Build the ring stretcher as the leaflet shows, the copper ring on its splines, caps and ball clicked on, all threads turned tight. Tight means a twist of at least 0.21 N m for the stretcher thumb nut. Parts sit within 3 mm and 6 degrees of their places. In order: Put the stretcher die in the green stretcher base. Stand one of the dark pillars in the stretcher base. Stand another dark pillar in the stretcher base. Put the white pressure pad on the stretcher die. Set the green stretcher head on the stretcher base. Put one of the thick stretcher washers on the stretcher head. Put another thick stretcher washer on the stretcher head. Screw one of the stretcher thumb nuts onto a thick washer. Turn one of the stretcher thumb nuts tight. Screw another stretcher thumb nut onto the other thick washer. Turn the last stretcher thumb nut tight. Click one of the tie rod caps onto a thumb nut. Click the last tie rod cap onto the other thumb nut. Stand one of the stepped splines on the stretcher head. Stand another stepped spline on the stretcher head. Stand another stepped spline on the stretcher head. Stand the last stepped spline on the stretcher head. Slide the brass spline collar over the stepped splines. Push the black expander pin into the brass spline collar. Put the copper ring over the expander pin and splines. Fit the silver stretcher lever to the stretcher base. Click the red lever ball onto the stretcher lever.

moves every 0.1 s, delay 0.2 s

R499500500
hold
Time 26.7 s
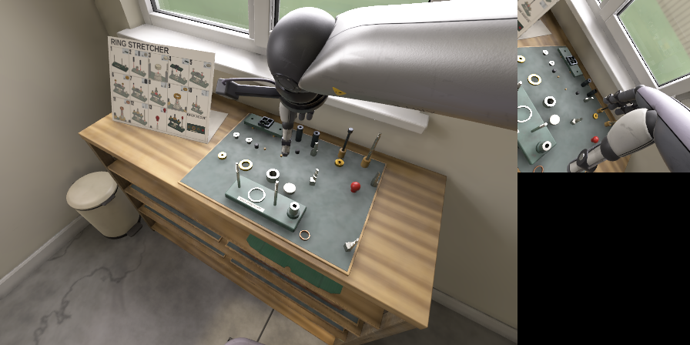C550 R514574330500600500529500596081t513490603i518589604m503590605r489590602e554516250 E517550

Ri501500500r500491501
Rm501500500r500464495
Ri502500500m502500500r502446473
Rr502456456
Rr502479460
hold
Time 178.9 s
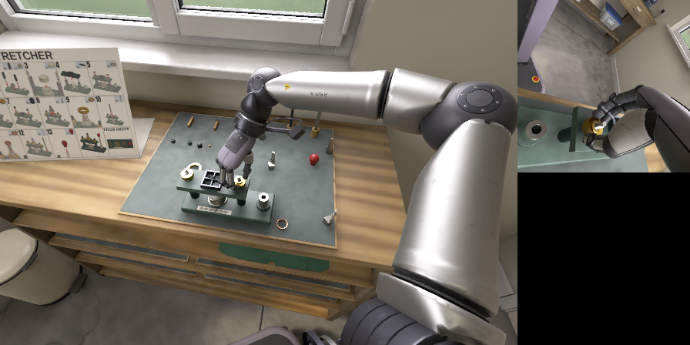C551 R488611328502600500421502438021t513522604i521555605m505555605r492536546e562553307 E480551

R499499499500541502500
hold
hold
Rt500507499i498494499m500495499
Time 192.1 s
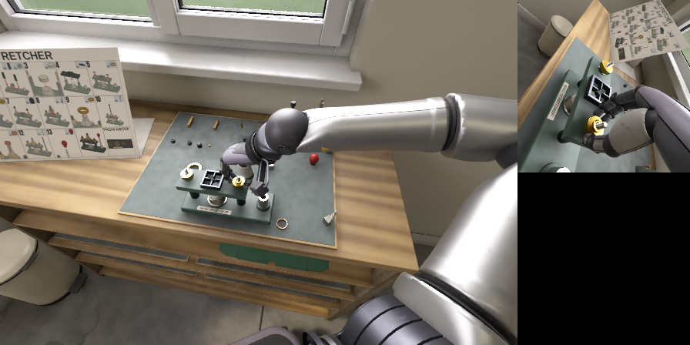C551 R488611328500600500414500552024t513521605i520557606m505557606r492534556e578551295 E480551

R499500499499520500500t502518495i499491497m500495497r500500498
R499500499500536499500t502522493i499489497m500493496e487483502
R499500499500551500500m500492496r500500497
R499499500501560500500t502521493i498489497m500490496
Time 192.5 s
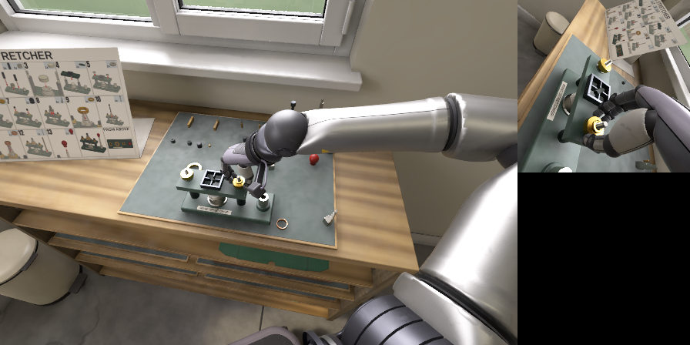C551 R488611328500600500418500557022t512521605i520555605m505555605r492534555e577550295 E480551

R499499500501566500500t503522492i497487496m500488496r500500498
R499499501502568500500t503525491i497485495m500487495r500500498
R499499500502569500500t503526490i498484495r500500498
R499499500502568500500r500500498
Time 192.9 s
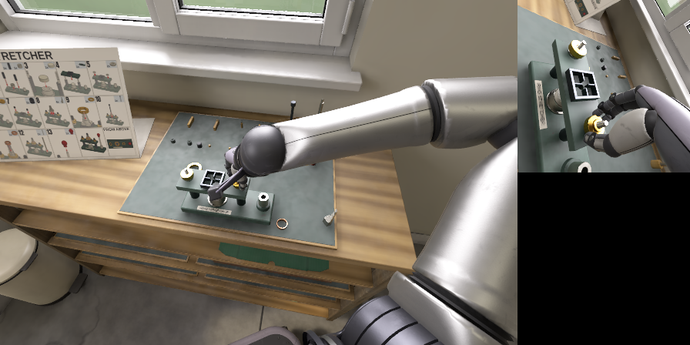C551 R488611328501600498473502596020t513523604i520556606m505555605r492534552e562539298 E480551

R499499499502568500500i498485495r500500498
R498499499501568500500r500501498
R498500499501568499500e449503509
R498500499501568499500
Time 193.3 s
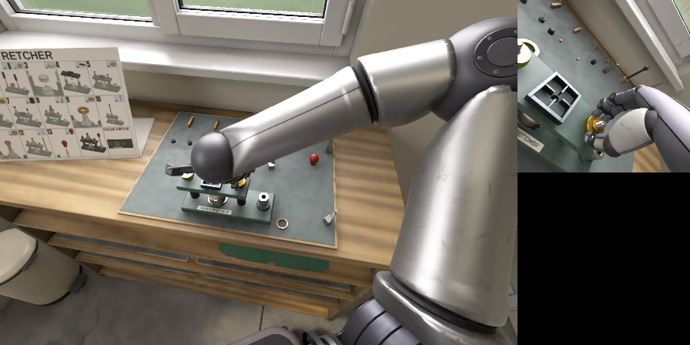C551 R488611328500600499537501593019t513523605i521554606m506555605r492534550e547534300 E480551

R499500499501568499500r500501499
R499500499501568499500
R499500499500567500500
R499499499500567500500
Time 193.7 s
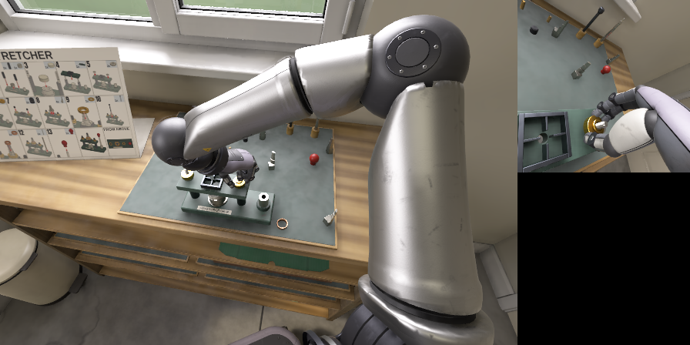C551 R488611328500600500590500543019t512523605i521554606m506555605r492535548e532535303 E480551

R499500499500560500500
R499500499500549499500t504527490r500501499
R499500499500540499500
R499499499500534500500
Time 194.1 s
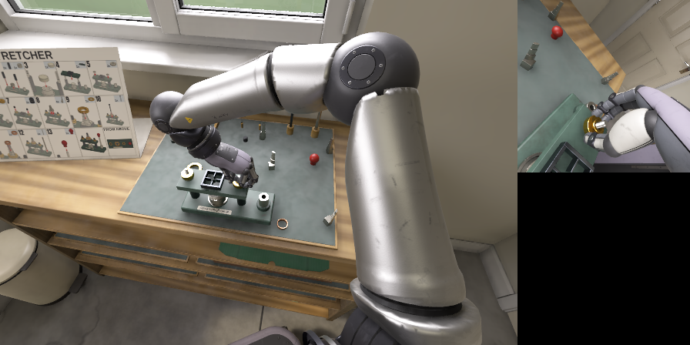C551 R488611328500600500596500473019t512523605i521554606m506555605r492536548e527540305 E480551

R499499500501532500500
R499499500500532500500
R498500500500532500500
R498500500500532500500
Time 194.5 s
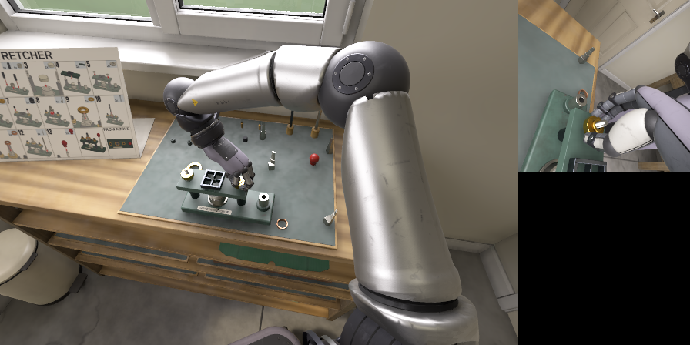C551 R488611328500600500577500436019t513523605i521554606m506555605r492536547e527542307 E480551

R498500500500532500500
R498500500500532500500
R498500501500532500500e520508505
R498499501501532500500e526513507
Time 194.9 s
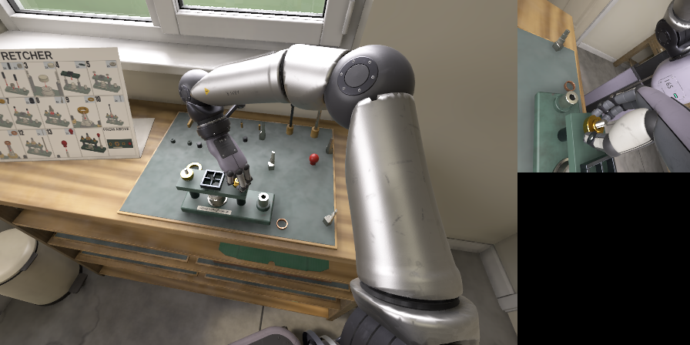C551 R488611328500600500550500414019t513523605i522555606m506555605r492536547e529543308 E480551

R499499501501532500500e530517509
R499500501500532500500e532518507
R499500501500531500500e533519506
R499500501500531500500t504526489i496484494e534519504
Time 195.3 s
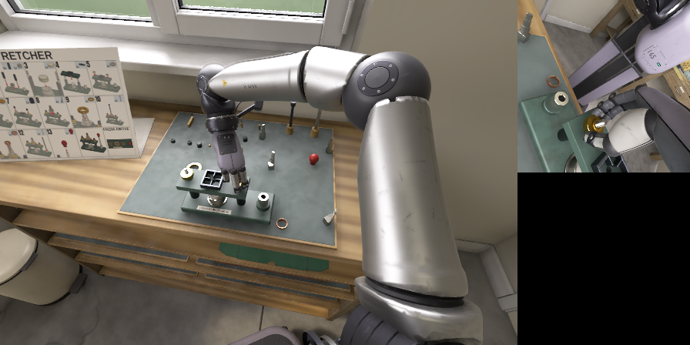C551 R487611329500600500518500402019t514523605i522555606m506555605r492536547e536546310 E480551

R500500501501532500500
R500500500501532500500e532511498
R500500500501532500500e532510496
R500500500500532500500t501525490i497482494
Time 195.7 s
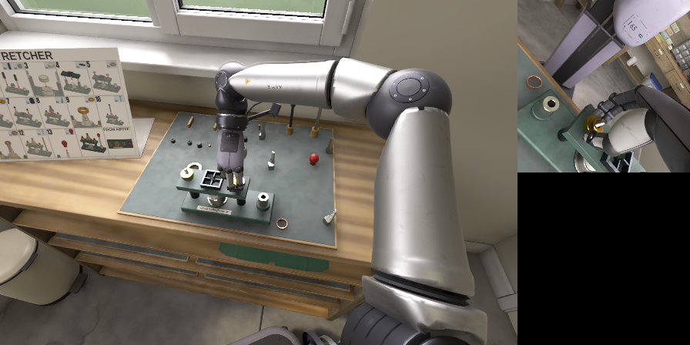C551 R488611329501600500483500401019t515524604i521556606m505555605r492536547e546552311 E480551

R500499500500525500500
hold
hold
hold
